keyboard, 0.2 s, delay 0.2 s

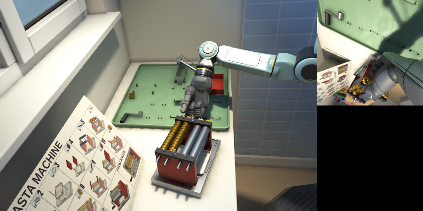R 21 607 764, -41 0 -91, 0 100 0, 17, tips 19 31 149, 20 81 150, 8 53 81, -13 49 73. Base. Camera 720, -7 59 81, 99 11 0

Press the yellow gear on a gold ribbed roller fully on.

> d3 r1 w7 x1 middle 0 0 2 ring 0 0 1
